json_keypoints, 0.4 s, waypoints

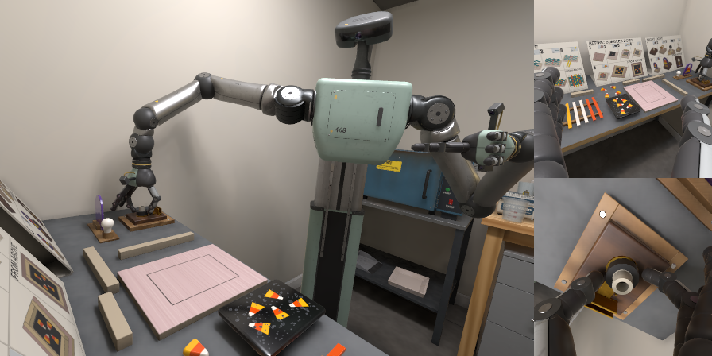R 240 -710 51, 1 0 -100, 8 -100 0, 43, tips 0 -31 144, 23 88 140, 0 29 146, -23 92 138. L 424 137 346, 47 -88 -7, -88 -47 -5, 126, tips 0 76 145, 23 -74 147, 0 -74 147, -23 -74 147. Base. Camera 1000 -163 338, -98 -14 -17, -16 98 8
{"right": {"points": [239.5, -710.5, 171.2, 238.1, -679.1, 51.2, 242.8, -741.4, 51.1], "thumb": [0.0, -31.3, 144.1], "index": [23.0, 87.6, 140.2], "middle": [0.0, 29.0, 146.3], "ring": [-23.0, 92.4, 137.6]}, "left": {"points": [367.8, 242.3, 354.5, 360.0, 102.6, 342.3, 488.8, 171.1, 349.5], "thumb": [0.0, 75.8, 144.9], "index": [23.0, -74.1, 146.5], "middle": [0.0, -74.1, 146.5], "ring": [-23.0, -74.1, 146.5]}, "base": [0.0, 0.0, 0.000]}

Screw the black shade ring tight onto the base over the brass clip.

{"right": {"points": [239.3, -710.6, 174.8, 225.0, -681.4, 54.9, 254.9, -738.3, 54.7], "thumb": [0.0, -31.5, 145.1], "index": [23.0, 101.6, 130.0], "middle": [0.0, 30.2, 146.3], "ring": [-23.0, 101.7, 130.3]}, "left": {"points": [367.7, 242.3, 354.4, 359.9, 102.5, 342.3, 488.7, 171.1, 349.6]}}
